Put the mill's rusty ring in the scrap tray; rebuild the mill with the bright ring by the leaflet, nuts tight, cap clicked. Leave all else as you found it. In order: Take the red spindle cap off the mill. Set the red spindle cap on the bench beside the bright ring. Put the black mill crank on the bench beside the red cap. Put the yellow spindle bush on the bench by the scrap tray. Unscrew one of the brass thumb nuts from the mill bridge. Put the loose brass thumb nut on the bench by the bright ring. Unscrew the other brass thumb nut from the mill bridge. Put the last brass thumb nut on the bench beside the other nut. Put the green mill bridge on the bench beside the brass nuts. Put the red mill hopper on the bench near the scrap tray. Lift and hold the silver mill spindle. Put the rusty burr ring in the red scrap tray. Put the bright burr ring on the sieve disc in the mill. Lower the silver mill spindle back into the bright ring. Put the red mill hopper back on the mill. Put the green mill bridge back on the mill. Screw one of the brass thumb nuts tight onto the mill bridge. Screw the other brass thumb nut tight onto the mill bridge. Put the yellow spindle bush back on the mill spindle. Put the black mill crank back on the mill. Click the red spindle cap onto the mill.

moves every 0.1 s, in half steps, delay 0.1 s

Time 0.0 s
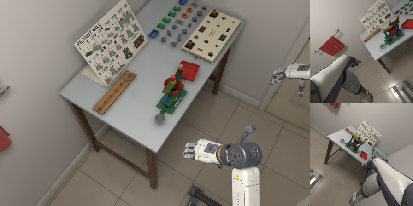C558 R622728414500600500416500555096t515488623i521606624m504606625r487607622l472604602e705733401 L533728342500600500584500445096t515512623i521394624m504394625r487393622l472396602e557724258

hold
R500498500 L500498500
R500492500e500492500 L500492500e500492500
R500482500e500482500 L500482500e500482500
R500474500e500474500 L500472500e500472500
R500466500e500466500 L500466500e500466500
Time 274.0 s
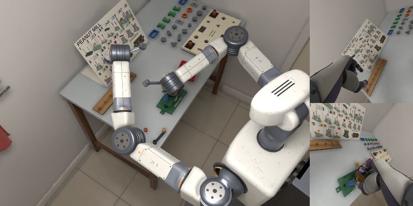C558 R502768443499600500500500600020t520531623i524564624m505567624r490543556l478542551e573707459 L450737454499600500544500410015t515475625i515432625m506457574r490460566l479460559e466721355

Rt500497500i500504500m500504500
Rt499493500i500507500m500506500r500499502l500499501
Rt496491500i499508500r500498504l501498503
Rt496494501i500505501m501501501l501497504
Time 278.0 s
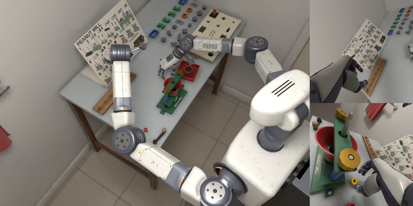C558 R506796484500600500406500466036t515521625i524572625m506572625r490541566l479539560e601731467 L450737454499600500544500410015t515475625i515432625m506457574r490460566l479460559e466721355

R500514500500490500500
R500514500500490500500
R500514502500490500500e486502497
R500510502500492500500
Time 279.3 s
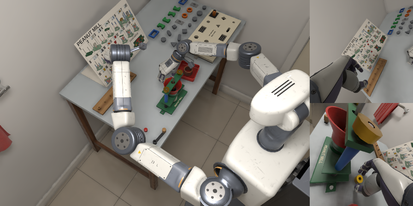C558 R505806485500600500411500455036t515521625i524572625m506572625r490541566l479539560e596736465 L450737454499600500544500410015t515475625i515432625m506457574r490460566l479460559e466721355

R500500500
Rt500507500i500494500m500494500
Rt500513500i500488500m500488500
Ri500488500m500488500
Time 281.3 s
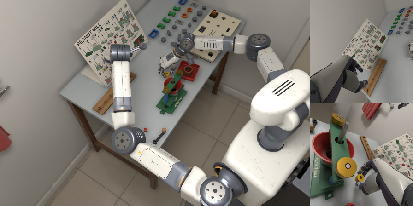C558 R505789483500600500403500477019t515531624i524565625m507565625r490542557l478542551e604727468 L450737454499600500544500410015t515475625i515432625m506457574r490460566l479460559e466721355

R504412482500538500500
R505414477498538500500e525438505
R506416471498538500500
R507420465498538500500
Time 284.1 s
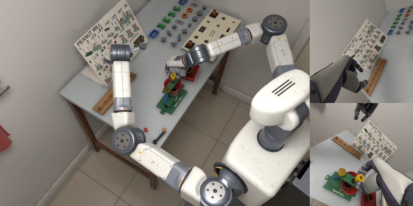C558 R511759456500600500416500555019t515531624i524565625m507565625r490542556l478542551e611702469 L450737454499600500544500410015t515475625i515432625m506457574r490460566l479460559e466721355

R500512500t500514495i499491497r500501499
R500510500
R500510500
R500510500
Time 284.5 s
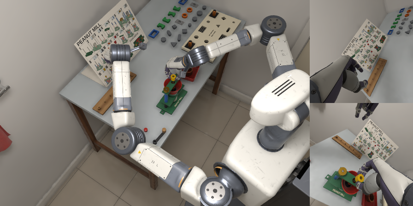C558 R511761456500600500416500555019t514531624i524564625m507565625r490543556l478542551e611703469 L450737454499600500544500410015t515475625i515432625m506457574r490460566l479460559e466721355

R500512500
R500512500
R500510500
R500510500t502515496
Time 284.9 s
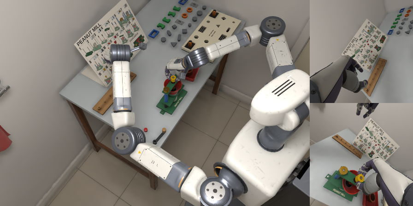C558 R511764456500600500416500555019t514531624i524564625m507565625r490543556l478542551e611704469 L450737454499600500544500410015t515475625i515432625m506457574r490460566l479460559e466721355

R500510500e496498499
R500512500
R500510500
R500512500
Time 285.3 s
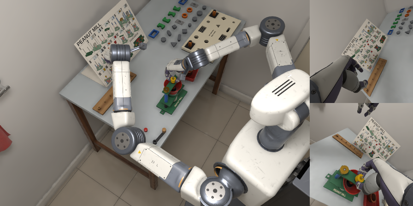C558 R511766456500600500416500555019t515531624i524564625m507564625r490543556l478542551e610705469 L450737454499600500544500410015t515475625i515432625m506457574r490460566l479460559e466720355

R500510500
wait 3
Rt501508498i499496499m500496499
Rt500499500i500499500m500499500
R500500500t500498500i500502500m500502500
hold
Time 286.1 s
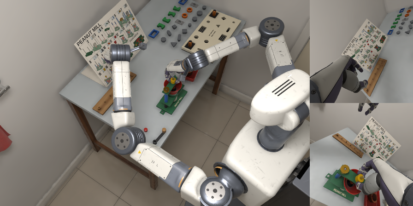C558 R511767456500600500416500555021t515529624i524565625m507565625r490543556l478542551e610705469 L450737454499600500544500410015t515475625i515432625m506457574r490460566l479460559e466721355

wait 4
R500492500
R502478502
R502474502
R500482502
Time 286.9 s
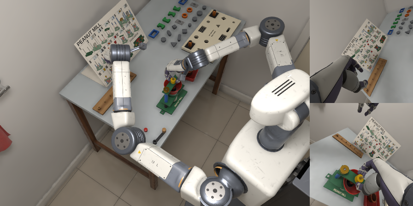C558 R511766456500600500416500555023t515528624i524566625m507567625r490543556l478542551e611705469 L450737454499600500544500410015t515475625i515432625m506457574r490460566l479460559e466721355

Rt500499500r500499502l500499502
Rt500498500r500499504l501498503
R500500500i500501500r500497505l501498506
Rt501504501i499492501m500496501r500498508l501498507
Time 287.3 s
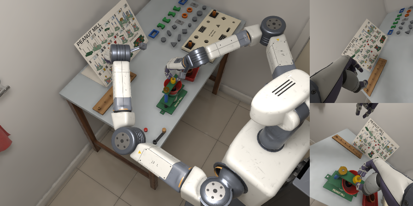C558 R511763456500600500416500555024t514528624i524566625m507567625r490542558l478541553e611704469 L450737454499600500544500410015t515475625i515432625m506457574r490460566l479460559e466721355

hold
Rt500505500i500495500m500495500
Rt500503499i500498499
Rt500505499i500496499m500497499r500501500l500500499
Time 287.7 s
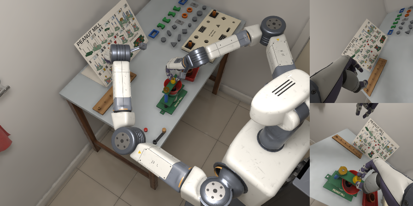C558 R511763456500600500416500555015t515531625i524560626m507563626r490540566l479539560e611704469 L450737454499600500544500410015t515475625i515432625m506457574r490460566l479460559e466721355

Rt501509498i499495499m500496498r500501498l500500498
Rt501510497i499494498m499495498r500500497l501500497
Rr500500497l501501497
Rr500500497
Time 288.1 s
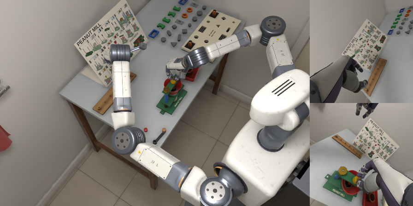C558 R511763456500600500416500555008t515536624i524557625m506561625r490540564l479539558e611704469 L450737454499600500544500410015t515475625i515432625m506457574r490460566l479460559e466721355

Rm500496498r500500497l501500498
Rr500500497l500500498
Rr500500497l500500498
Rr500501497l500501498
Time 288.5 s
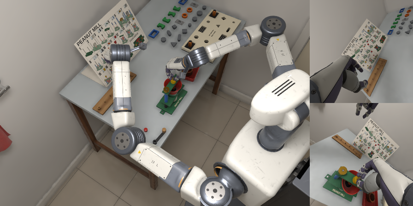C558 R511763456500600500416500555008t516536623i524557625m506560625r490540560l479539555e611704469 L450737454499600500544500410015t515475625i515432625m506457574r490460566l479460559e466721355

Rl500501498
Rr500501498l500501498
Rr500501498
R500504500l500501499
R502508500r499501499
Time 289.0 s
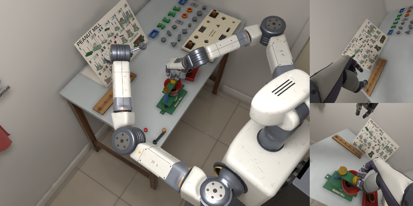C558 R511763456500600500416500555008t516536623i524558625m506560625r490541557l478541551e611704469 L450737454499600500544500410015t515475625i515432625m506457574r490460566l479460559e466721355

R502512498r499502499
R502516498
R502520498500500498500r500501500
R502522498
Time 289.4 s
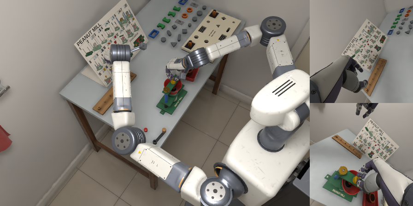C558 R511764456499600500416499555008t515537623i524558625m506560624r490543556l478542551e611704469 L450737453499600500544500410015t515475625i515432625m506457574r490460566l479460559e466720355

R504522499
R504526499
R504530499
R504532499
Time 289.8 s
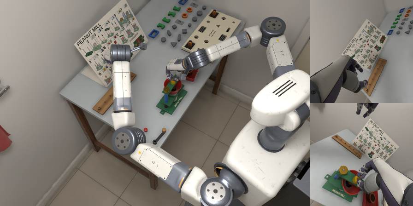C558 R511765456499600501416498555007t515538623i524558625m506561625r490543556l478542551e611705469 L450737453499600500544500410015t515475625i515432625m506457574r490460566l479460559e466721355

R504536499
R504542499
R504546499
R497504504500500500500
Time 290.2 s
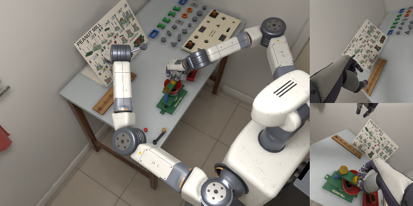C558 R511765456498600501416498555007t514538622i524559625m506561625r490543556l478542551e611706469 L450737453499600500544501410015t515475625i515432625m506457574r490460566l479460559e466721355

hold
R495504505 L497504505
Ri499496499
hold
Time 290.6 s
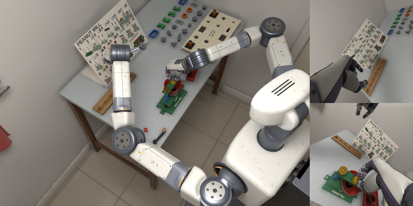C558 R511765456498600501416498555005t514537623i524557625m506557623r490543556l478542551e611706469 L450738454499600500544500410015t515475625i515432625m506457574r490460566l479460559e466721355

Rt502507498i499495498
R500500502t501505499i499496499
R500482502t500501500i500499500
R498462500t500498500i500501500m500501500
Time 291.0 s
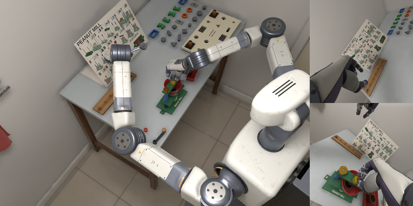C558 R511765456498600501416498555005t514538623i524558625m506557623r490543556l478542551e611706469 L450737454499600500544500410015t515475625i515432625m506457574r490460566l479460559e466721355

R498448491500500500500t500496500i500504500m500504500
R494450478t500494500i500508500m500506500e487468495
R483466454t500489501i500511500m500510501r500500503l500499501
R472490429t501490501i500509500m500509502r500498506l501498505
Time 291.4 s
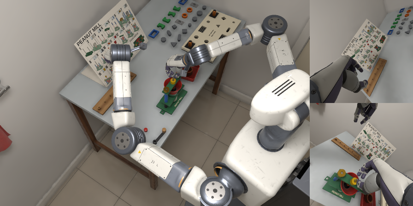C558 R511756454498600501416498555012t514534623i524562625m506560623r490543556l478542551e611702469 L450737454499600500544500410015t515475625i515432625m506457574r490460566l479460559e466721355

R466514409498500498500t501493501m500507502r500496505l500499504
R462532400r500498505l500499502
R462544400t500498500r500499505l501498503e408512483
R464552400t500499500r500501503e405514476
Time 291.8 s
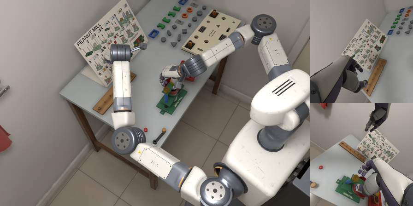C558 R504757437499600501416499555031t515524624i524570625m506570625r490540562l478540555e597701467 L450738454499600500544500410015t515475625i515432625m506457574r490460566l479460559e466721355

R467558405r500500502
R466562409l500500501
R467568413l500501501
R469574416498502498500e415546456
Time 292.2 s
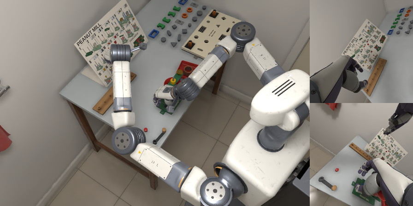C558 R497769417499600501416499555033t515523624i524571625m506570625r490540566l479538558e577706461 L450737454499600500544500410015t515475625i515432625m506457574r490460566l479460559e466721355

R472580421l500501501e422548451 Le500500500
R474584427e433552451
R476588438e446560454
R482590451e460562459
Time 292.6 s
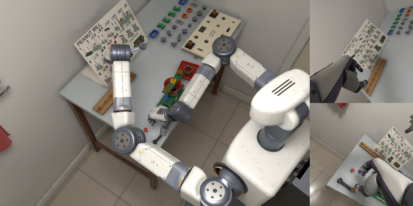C558 R491785401501600500417500556033t515523624i524571625m506570625r490540566l478539559e561716451 L450737454499600500544500410015t515475625i515432625m506457574r490460566l479460559e466720355

R490574469e476548470
R495552485
R499530496
R500518500 L500500500
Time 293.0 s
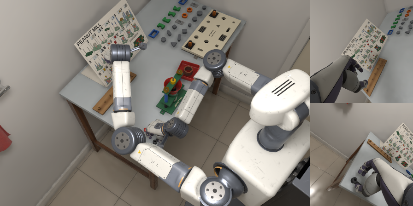C558 R488800393500600500417500556033t515523624i524571625m506570625r490540566l478539559e554726445 L450737454499600500544500410015t515475625i515432625m506457574r490460566l479460559e466721355

hold
R500502500
hold
hold
R498512500500506500500
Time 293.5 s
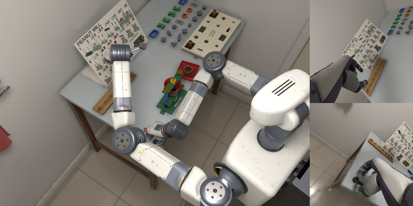C558 R488803393500600500417500556033t515523624i524571625m506570625r490540566l478539559e555728444 L450737454499600500544500410015t515475625i515432625m506457574r490460566l479460559e466721355

R498524500500512500500
R498530500500514500500
R498524500500512500500
R500514500
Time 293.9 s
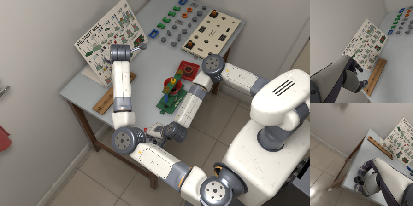C558 R488807393500600500421500561033t515523624i524571625m506570625r490540566l478539559e554731442 L450737454499600500544500410015t515475625i515432625m506457574r490460566l479460559e466721355

hold
hold
Rt500505500i500495500m500494500
Rt500511500i500488500m500488500
